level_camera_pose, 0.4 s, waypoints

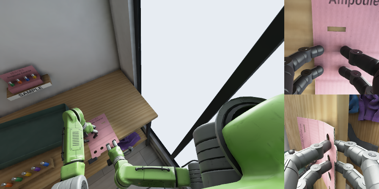R -180 786 226, -43 60 67, 33 80 -50, 0, tips 18 -7 147, 18 8 146, -18 7 147, -18 -7 147. L -330 796 284, 0 100 0, 83 1 55, 24, tips 18 20 146, 18 -20 146, -18 -21 147, -18 20 146. Base. Camera 812, 0 79 61, 100 0 0
R455696306457560567533580450000t500500500i500500500m500500500r500500500 L418699321500600500583501555024t500500500i500500500m500500500r500500500 B500500500

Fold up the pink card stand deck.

R452688310467580551544560433000t500513493i500482491m500480489r500519490 L418700321499600500583501555023m500503500r500500501
